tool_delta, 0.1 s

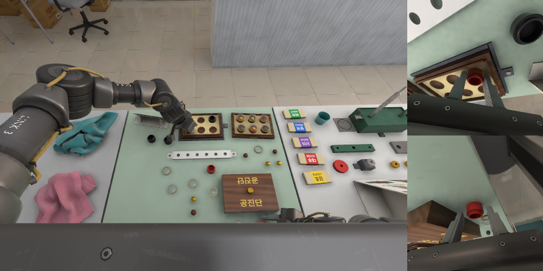R 208 695 70, -55 82 15, -26 0 -96, 46. L -67 690 469, 20 94 28, -81 0 59, 34. Base. Head 0 58. Camera 722, 0 85 53, 100 0 0

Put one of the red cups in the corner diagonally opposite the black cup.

R500500501500500500500 L501500502500500500498
